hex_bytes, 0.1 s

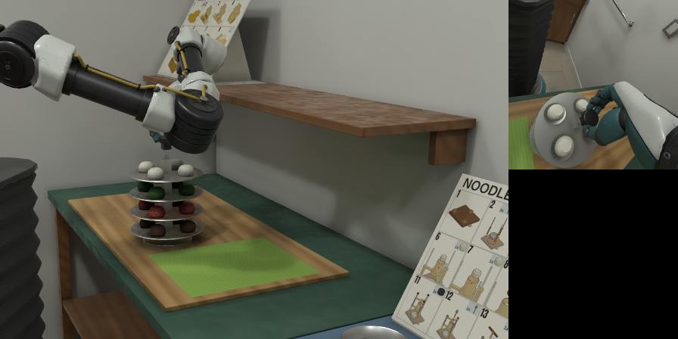R -209 270 1569, 0 100 -1, -95 0 31, 26, tips 14 25 124, 24 66 126, 5 66 125, -10 42 56, -22 42 51. Base. Camera 540, 0 22 98, 100 -1 0

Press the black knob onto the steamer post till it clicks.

7FF80581D800800800E28800800800800800800800800800800800800800800800800800800
